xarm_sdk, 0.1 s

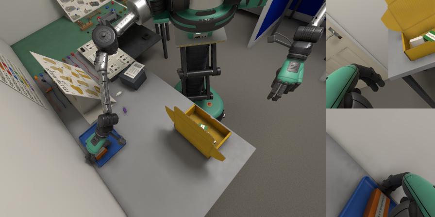R 608 -547 824, -4 -20 -98, 71 -70 11, 81, tips 15 -1 124, 23 96 125, 6 96 126, -10 40 66, -22 39 60. L 439 242 967, 13 -6 -99, -88 46 -15, 60, tips 15 -9 124, 24 -84 125, 6 -84 125, -10 -40 66, -22 -39 60. Base. Camera 810 -163 1559, -49 -9 -87, 3 99 -12
right.set_servo_cartesian([607.5, -546.6, 824.0, 173.5, 9.9, 44.2])
right.set_gripper_position(721)
right.move_thumb(14.8, -0.5, 124.3)
right.move_index(23.4, 96.0, 125.3)
right.move_middle(5.8, 95.8, 125.5)
right.move_ring(-9.8, 40.2, 66.0)
right.move_little(-21.5, 38.9, 59.6)
left.set_servo_cartesian([439.1, 242.1, 966.7, -171.5, 0.4, -117.5])
left.set_gripper_position(530)
left.move_thumb(15.0, -9.3, 124.3)
left.move_index(23.9, -84.1, 125.3)
left.move_middle(6.2, -84.0, 125.4)
left.move_ring(-10.0, -39.8, 66.4)
left.move_little(-21.6, -38.6, 59.6)
base.move(0.0, 0.0, 0.0)

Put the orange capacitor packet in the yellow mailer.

right.set_servo_cartesian([601.3, -539.9, 821.7, 174.1, 9.8, 44.3])
right.set_gripper_position(707)
right.move_thumb(14.9, -0.3, 124.3)
right.move_index(23.6, 94.5, 125.5)
right.move_middle(6.8, 93.8, 125.5)
right.move_ring(-9.6, 39.9, 65.7)
right.move_little(-20.6, 39.2, 59.2)
left.set_servo_cartesian([439.3, 241.8, 966.5, -171.5, 0.4, -117.5])
left.set_gripper_position(528)
left.move_thumb(15.1, -9.7, 124.3)
left.move_index(23.9, -83.7, 125.3)
left.move_middle(6.1, -83.7, 125.5)
left.move_ring(-10.0, -40.0, 66.3)
left.move_little(-21.2, -39.1, 59.3)
base.move(-0.1, -0.1, 0.0)
